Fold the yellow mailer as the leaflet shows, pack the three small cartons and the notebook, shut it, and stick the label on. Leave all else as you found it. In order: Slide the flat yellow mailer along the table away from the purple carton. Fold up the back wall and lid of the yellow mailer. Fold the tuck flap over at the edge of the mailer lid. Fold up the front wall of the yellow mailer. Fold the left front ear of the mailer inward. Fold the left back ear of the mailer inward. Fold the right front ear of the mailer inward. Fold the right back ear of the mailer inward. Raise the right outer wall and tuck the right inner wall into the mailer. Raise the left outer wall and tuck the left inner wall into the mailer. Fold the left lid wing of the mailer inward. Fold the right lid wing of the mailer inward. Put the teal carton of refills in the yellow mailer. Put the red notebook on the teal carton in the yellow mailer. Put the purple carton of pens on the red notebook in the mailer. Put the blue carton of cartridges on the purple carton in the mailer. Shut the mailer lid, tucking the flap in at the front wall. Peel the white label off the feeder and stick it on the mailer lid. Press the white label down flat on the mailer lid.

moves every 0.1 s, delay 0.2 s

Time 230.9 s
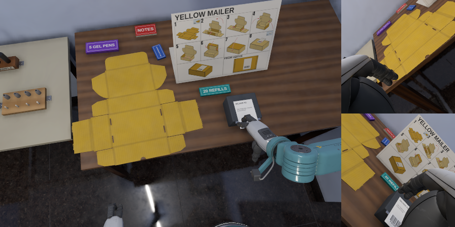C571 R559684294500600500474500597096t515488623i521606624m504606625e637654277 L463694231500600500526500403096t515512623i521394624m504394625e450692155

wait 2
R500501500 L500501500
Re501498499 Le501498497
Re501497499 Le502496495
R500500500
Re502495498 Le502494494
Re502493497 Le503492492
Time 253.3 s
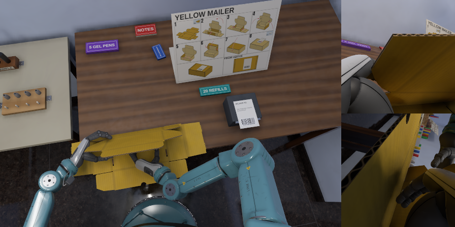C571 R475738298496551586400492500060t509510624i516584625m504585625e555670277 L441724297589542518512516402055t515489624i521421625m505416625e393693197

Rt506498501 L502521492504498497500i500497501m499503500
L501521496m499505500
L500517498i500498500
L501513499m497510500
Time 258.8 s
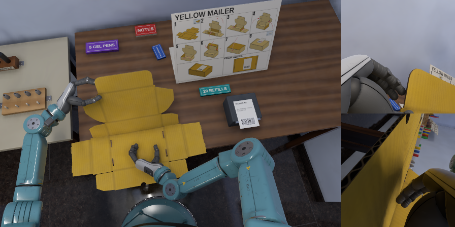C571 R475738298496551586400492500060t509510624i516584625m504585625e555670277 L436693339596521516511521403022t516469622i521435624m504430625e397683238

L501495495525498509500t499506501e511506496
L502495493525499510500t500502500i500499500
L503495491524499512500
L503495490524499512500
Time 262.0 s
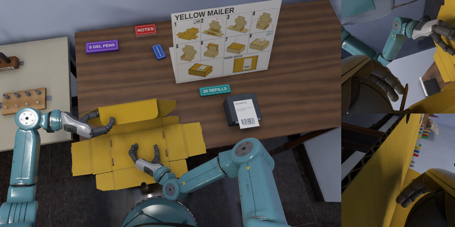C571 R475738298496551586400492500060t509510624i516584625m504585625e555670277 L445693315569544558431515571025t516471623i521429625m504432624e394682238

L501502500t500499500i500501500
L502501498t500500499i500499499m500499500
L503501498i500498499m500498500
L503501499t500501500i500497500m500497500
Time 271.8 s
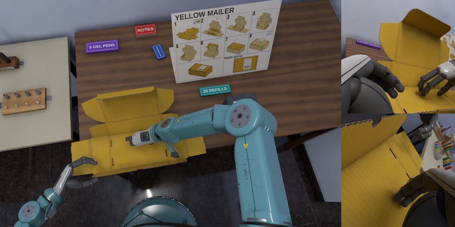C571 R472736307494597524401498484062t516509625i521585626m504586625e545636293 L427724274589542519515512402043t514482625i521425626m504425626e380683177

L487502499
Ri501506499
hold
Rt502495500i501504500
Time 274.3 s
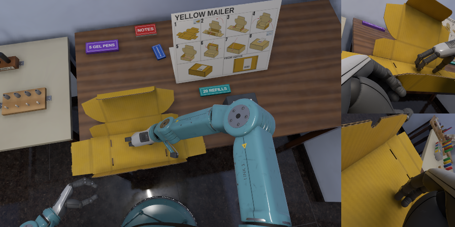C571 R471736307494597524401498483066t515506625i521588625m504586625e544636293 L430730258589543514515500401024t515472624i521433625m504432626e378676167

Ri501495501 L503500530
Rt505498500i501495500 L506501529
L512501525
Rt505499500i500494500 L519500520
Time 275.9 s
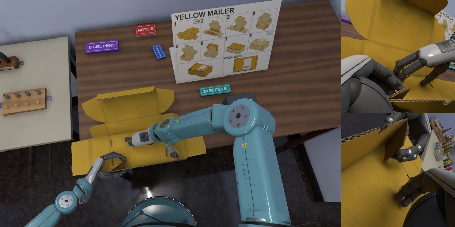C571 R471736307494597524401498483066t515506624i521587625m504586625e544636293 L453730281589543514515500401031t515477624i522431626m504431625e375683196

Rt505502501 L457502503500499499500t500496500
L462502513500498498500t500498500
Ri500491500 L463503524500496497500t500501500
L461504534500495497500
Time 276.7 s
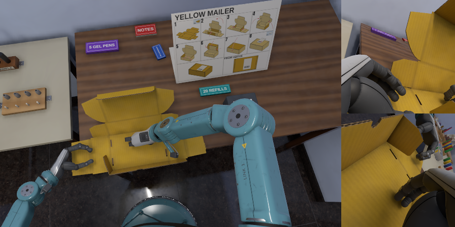C571 R471736307494597524401498483065t515506625i521586625m504586625e544636293 L419731292590538519521499402028t515475624i521432625m504431625e378686194

Rt505503500 L486504555500499501500e514497559
L487503552e517491561
L491503540e516489551
L496503527e513489537
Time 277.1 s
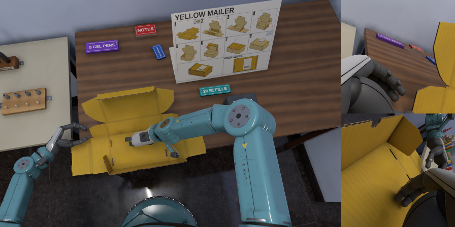C571 R471736307494597524401498483064t515507625i521586626m504586625e545636293 L412732314591537520522500402028t515475624i521432625m504431625e383686218

L503503516e508495520
L511502510
Ri501493500 L519502506
Ri501494500 L524502503
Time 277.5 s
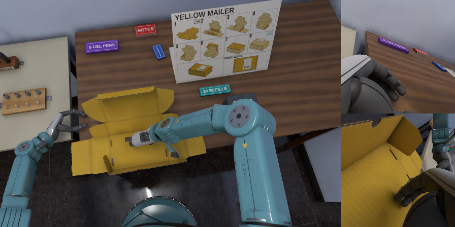C571 R471736307494597523401498483064t515507624i521586626m504586625e545636293 L411732327591537520522500402028t515475624i521432625m504431625e389682234

L522502497
Rt505504500 L516501491
L512501482
L512501475
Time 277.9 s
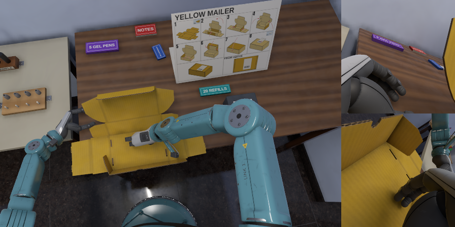C571 R471736307494597523401498483064t515507624i521586626m504586625e545636293 L419733328590538521522500403028t515475624i521432625m504431625e391684232

Ri500494499 L516501473
L519501477t499500500
L523501486
L526500493t500501500
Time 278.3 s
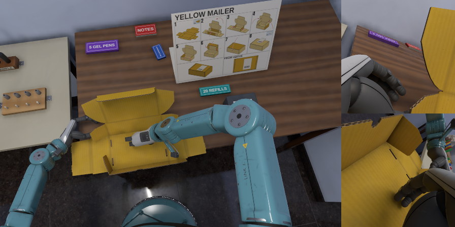C571 R472736307494597523401498483065t515507624i521586625m504586625e545636293 L425733318590538521523500403028t515474624i521432625m504431625e388688219

Ri500494501 L528500497t501503500
L529501497e504503498
Ri501495501 L528501495t501504501
L526501494
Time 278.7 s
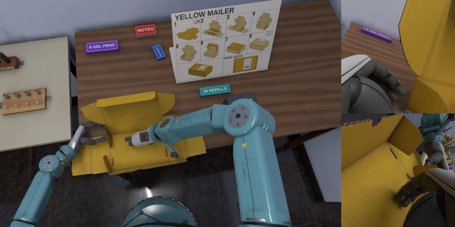C571 R472736307494597524401498483064t515507624i521586625m504586625e544636293 L434733313590538521523500403026t514473624i521432625m504431625e388690214

L526501497
Rt505504501 L524501501t501500500
L515501502
Lt501499500i500503500m500501500
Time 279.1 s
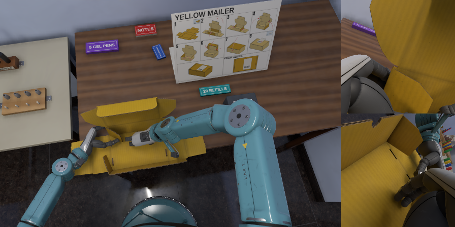C571 R472736307494597524401498483064t515507624i521586625m504586625e545636293 L445733311590538521523500403031t514477625i521430626m504431625e390691213

Lt501498500i500503499
L501501501i500504499
Ri500496500 Lt501498500
Lm500501499
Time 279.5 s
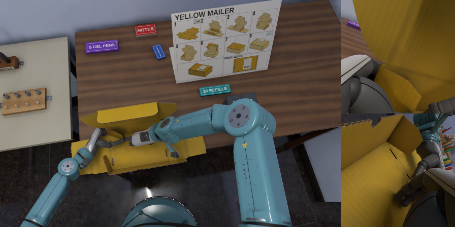C571 R472736307494597524401498483064t515507625i521586625m504586625e545636293 L449733311590538521523500403031t515476625i521430626m504431626e391691214

R504511500t505501501i500498501m500502501 L497500500t501502499i500501499m500498499
R506500500498503502500 L479499496t501508499i500494499m499491499
R508489500495507505500t505500500i500499500 L458498491t501516499i500487499m499484499
R510484500493510508500t504497500i500501500 L452495488500502502500t500521499i500482500m500483500
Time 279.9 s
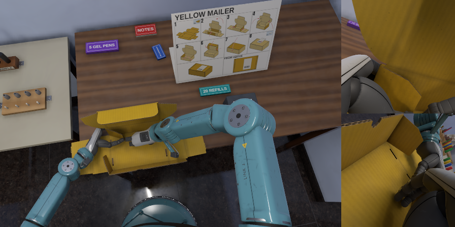C571 R472736307494597524401498483064t515508625i521586625m504587625e544636293 L449733311590538521523500403030t515476625i521430625m504431625e391691214

R513486500492512509500t498497499i500504499 L460493487500505504500t499513500i500488501m500490501e473485492
R516492500491514509500t496497500 L474492488499509508500t499504501e470480500
R517494501490514509500 L487490490498512512500
R518494500490514509500t497499500i500501500 L495488489498514513500t500498500
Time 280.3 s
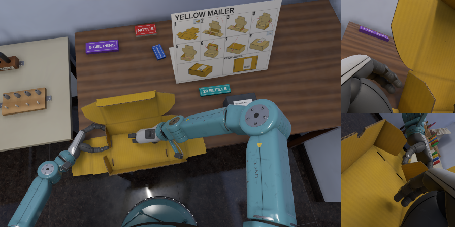C571 R476731306488598516401488497065t519507625i521586626m504588626e556637292 L432731307590540518519500402067t516495624i521413625m504413625e382688209

R519494499491514509500 L497488488498514513500
R520494498491514509500 L499487487498514514500
R521494499491514510500 L501486487498513515500
R523494499492514509500 L503485488499513515500
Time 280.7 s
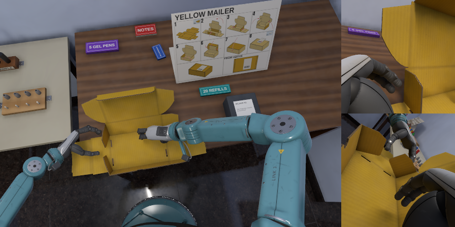C571 R483728306478597506405477519069t515505625i521588625m504588626e571642286 L428727302583556501501500400067t515494624i521412626m504412626e370678212

R525495498492514509500 L505483489499512515500
R526496498492515508500 L510481492501511516500
R528498499491515508500 L516479495502510517500
R531499499492515507500 L523479499503508517500
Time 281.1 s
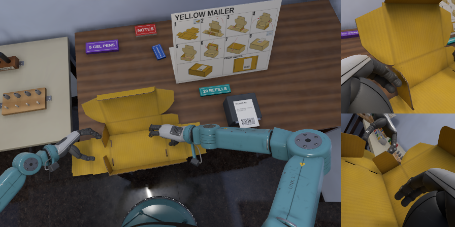C571 R492725305465594500415468541069t515505625i521589625m504588626e585648275 L428721296567573486483497401067t515494624i521412626m504412626e362667216

R533501498492516506500 L529481502504504517500
R536502497492516506500 L535489504504499516500
R538502497492516505500 L538498506504494515500
R541502494492516504500 L538506507504488512500
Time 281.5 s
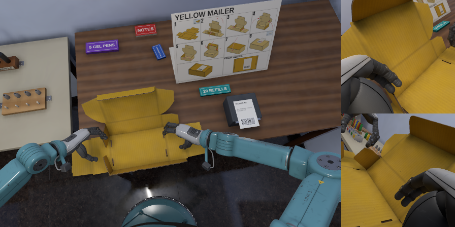C571 R504725304456590498430466563069t515505625i521589625m504588626e596652261 L436714295546587483473495404067t515494624i521412626m504412626e362664223

R541503488491516504500 L536511507504484509500
R531505476489514505500 L531515505504482506500
R519506464487512506500 L525519504504482505500
R509507458486510508500 L520523504504483504500
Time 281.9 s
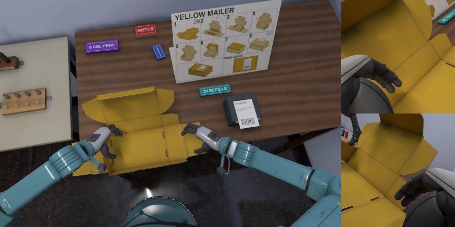C571 R520725301449586499449471581069t515505625i521589625m504588626e605652246 L451715297531595494489497401067t515494624i521412626m504412626e376674231

R505507457486509508500 L517526503504485503500
R503506458486510508500 L510527501502491502500
R503506459486511507500 L503527501e509507496
R502506462487511507500 L500526500e503503497
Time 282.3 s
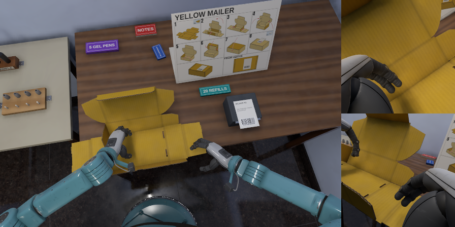C571 R525727285440579491465483592069t515505625i521588625m504588626e609653230 L460724299526596505513502401067t515494624i521412626m504412626e390685230

R502505468488511507500 L500525500
R502503480492508504500 L500521500
L500516500
L499514498m501499501
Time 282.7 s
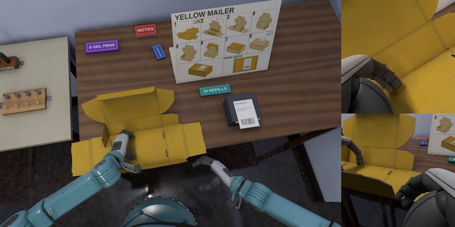C571 R525729269430570488481498598069t515505625i521588625m504588626e609655214 L461735299525597507516503401067t515494624i521412626m504412626e393687228

Lm501498501
hold
Lt499498501m500497502
Lm500496502
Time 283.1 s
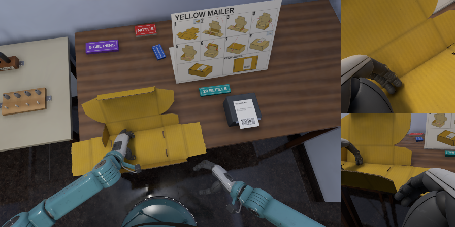C571 R526729267429569488484500599069t515505625i521588625m504588626e609655211 L461736300525596508516504401067t516495624i521412626m504415624e394688228

Lt499498501
Lt498498501
R500501502 Lt498497501m500495502
hold
Lt499499500m500497502
Lt499495500i500503500m500500501
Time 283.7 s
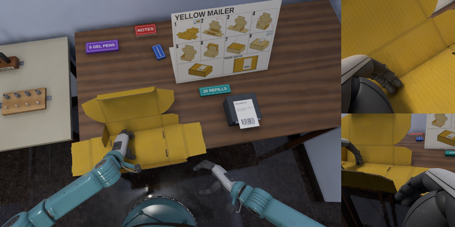C571 R526729267429570488484500599069t515505625i521588625m504588626e609655212 L461736300525596507516503401066t516494625i521412626m504414625e394688228

Lt500489499i500507500m500503500
Lt500483499i500510500m500504500
R496500501499500503500t500503499i500494500m500494499 Lt500486500i500506500m500503501
R488501501498499509500t500509499i500488500m500489499 Lt500490500i500501500m500502501
R482502501498499514500t500511500i500488500m500488500 Lt499494500i500496500
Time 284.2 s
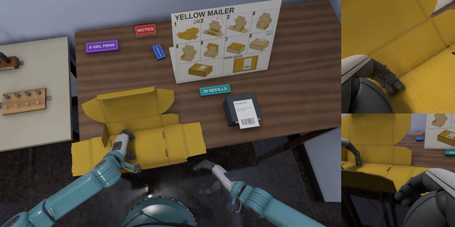C571 R525729267429569488484500599068t515505625i521588625m504588626e609656212 L461736300525596507516503401061t516493624i521420626m504414624e394688228

R481503502497500517500t500512500i500488500m500488500 Lt499497500i500495500m500501501
R483503504496500517500t500511500i500493500m500490500 Lt499500500i500496500m500500501
R484502507497500515500t500509500i500495500m500495500 Lt499501500i500497500m500499501
R485502514498500510500t500501500 Lt499502500
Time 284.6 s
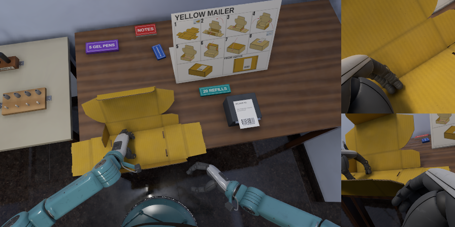C571 R517730268415550485483500599038t515520624i521572625m504571625e607660222 L461736300525596507516503401058t516489624i521417626m504415624e394688228

R486501523t501513497i499489497m501495498 Li500498500
R487500529t500502500i500498500m500499500 Lt499502500
R486500530t501509498i500495499m500497499 Lm500498501
R482501525t501516496i500490498m500494499 Lt499503501
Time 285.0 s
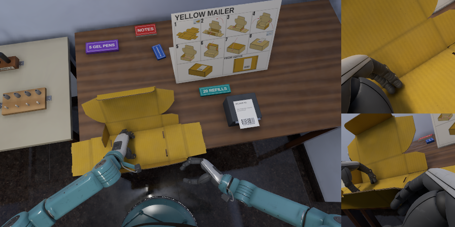C571 R512730274411542484483500599023t516528623i521565624m504567624e604664227 L461736300525596507516503401060t516490624i521415626m504415624e394688228

R477501518500500500500t500497501i500503501m500502501
R473501512
R470500508i500510502m500506502 Lt499503500i500499500
R468499506i501509502m500502501
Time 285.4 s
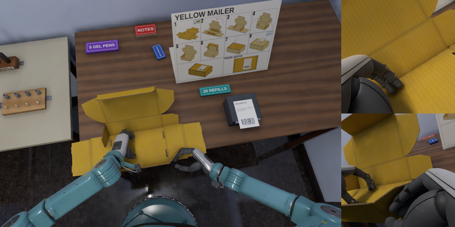C571 R504730283411542484483500599015t516533623i521561624m504566625e599669233 L461736300526596507516503401060t516489624i521414626m504415624e394688228

R467499507i501507501
R471500506i501503501m500499500
R475501502m500499499
R481501499i500499500
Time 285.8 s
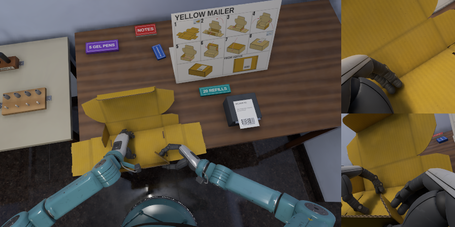C571 R491729286411542484483500599031t515524625i521571626m504569626e592676235 L461736300526596507516503401061t516490624i521413626m504415624e394688228

Ri499497499
R505500502
R521500505t500503500
R535501508
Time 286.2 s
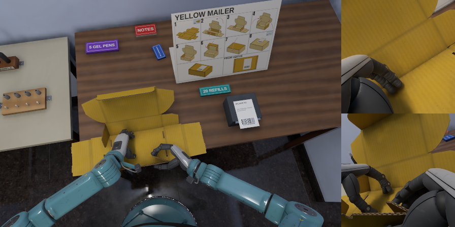C571 R486730286411542484483500599031t515524625i521570626m504568625e587681234 L461736300526596507516503401061t516490624i521413626m504415624e394688228

R544501510t500503499i500498500
R542500513500501497500t500503499
R534500519501501492500t500503499
R525500524501502487500t499500500
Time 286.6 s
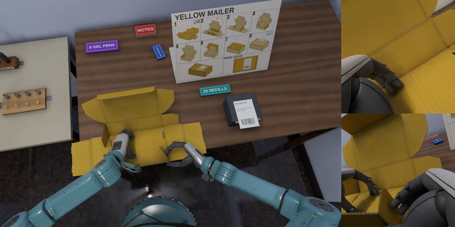C571 R500730289411543485483500599029t515525624i521568625m504568625e595673237 L461736300526596507516503401061t516490624i521413626m504415624e394688228

R520499528502503484500t500499500
R517499532503503482500i500501500
R515500538503503481500
R511501546502503485500
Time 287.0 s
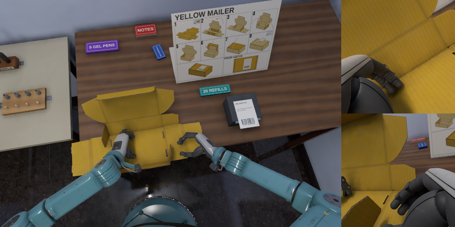C571 R511730299420559489487501599027t515526624i521568625m504568625e600666241 L461736300526596507516503401061t516490624i521413626m504415624e394688228

R505503551501502490500
R499503554
R495503555500500498500
R494502555
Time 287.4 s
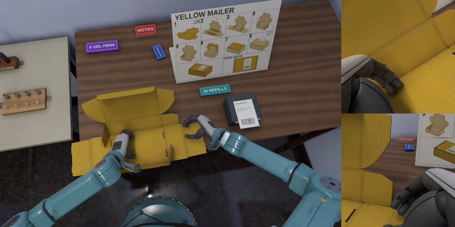C571 R515731318432573493490501599028t515526624i521569625m504568625e597662251 L461736300525596507516503401061t516490624i521413626m504415624e394688228

R495502551
R496502541e465481537
R496501527e475492521
R492502513500500500500e485501509
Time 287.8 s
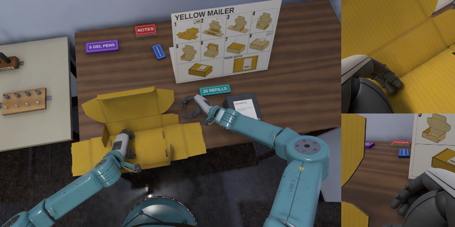C571 R513732339433573493490501599028t515526624i521569625m504568625e584652274 L461736300525596507516503401061t516490624i521413626m504415624e394688228

R486501504500500502500e491506503
R481502498500500503500e495510498
R479502494499501504500
R481502491499500504500
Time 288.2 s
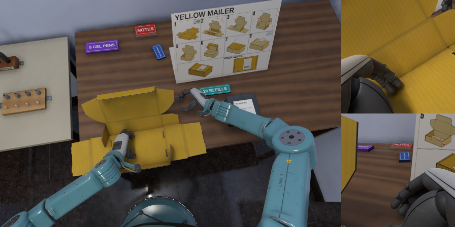C571 R509732344431572492489500599028t515526624i521569625m504568625e576651280 L461736300526596507516503401061t516490624i521413626m504415624e394688228

R488502486500500503500
R495502480500500502500
R498501472500500502500
R497501470500500503500
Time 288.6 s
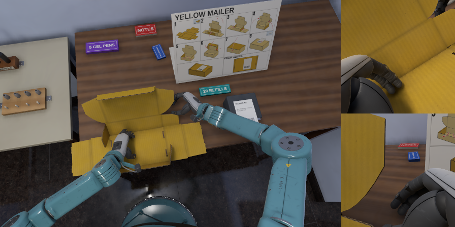C571 R502732339428569492490500599028t515526624i521569625m504568625e576656277 L461736300526596507516503401061t516490624i521413626m504415624e394688228

R493501472500500504500t500499501
R487501479499500506500
R481502485499500508500
R478502488499500511500
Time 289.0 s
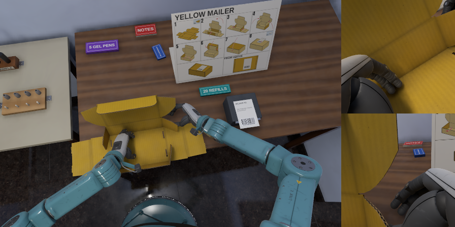C571 R500732327425566492490500599028t515526624i521569625m504568625e584665265 L461736300526596507516503401061t516490624i521413626m504415624e394688228

R477503488498500513500
R478503486498500513500t502497500
R479503486498500513500
R479503488499500512500
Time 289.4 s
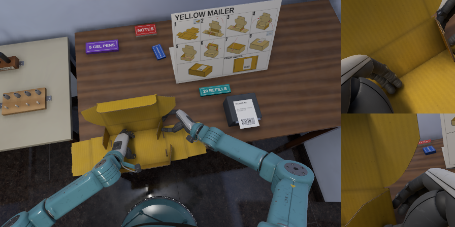C571 R491732321416553491489500599028t514526625i521569625m504568625e581671261 L461736300525596507516503401061t516490624i521413626m504415624e394688228

R478502491499500510500i500498500
R482502494499500507500i500497499
R490501498499500504500t501501500
R503501501500500499500
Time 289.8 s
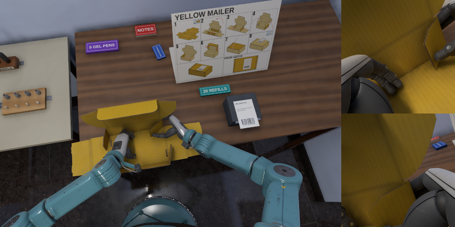C571 R482732317408539491490500599031t515524624i521571626m504569625e576676260 L461736300525596507516503401061t516490624i521413626m504415624e394688228

R517499504501500493500t500506499i500496500m500499500
R527498507501500487500t500511498i500493499m500497499
R531497509501500484500t500513497i500490498m500495499
R529496507502500483500t500507498i500493498
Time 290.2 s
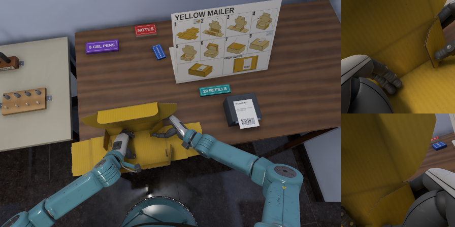C571 R485732317410543491490500599028t515526624i521569626m504569625e577676260 L461736300526596507516503401061t516490624i521413626m504415624e394688228

R528496505502500485500t500501500i500495499
R522497503501500489500i500497500
Rt500490502i500505501m500504501
hold
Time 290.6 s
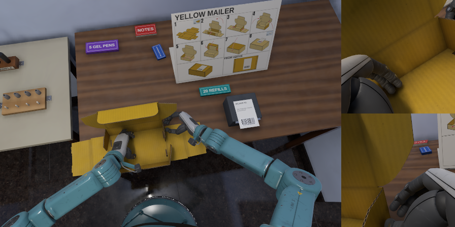C571 R498731320422562492490500599014t515534622i521563624m504564624e585672256 L461736300526596507516503401061t516490624i521413626m504415624e394688228

hold
hold
L500501501500500500500
hold
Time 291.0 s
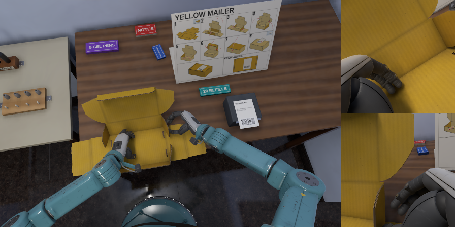C571 R499731320424564492490500599028t515526624i521568625m504568625e587671255 L461736300526596507516503401061t516490624i521413626m504415624e394688228

hold
hold
hold
R500501500 L499507497
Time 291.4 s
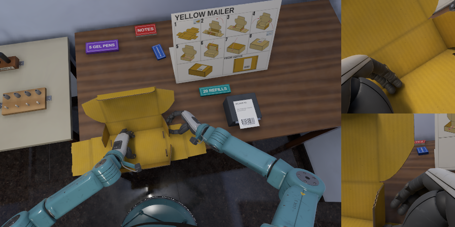C571 R499731320424564492490500599028t515525624i521568625m504568625e587671256 L461736300525596507516503401063t516492624i521413626m504414625e394688228

R500502500 L498513495
L498514495
hold
hold
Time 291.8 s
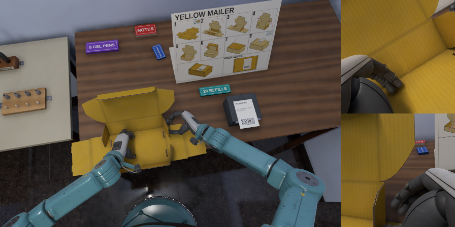C571 R499731320424564492490500599028t515525624i521568625m504568625e587671256 L461736300526596508516504401062t516491624i521413626m505413625e394688227

L500501501500500500500
hold
L500501501
hold
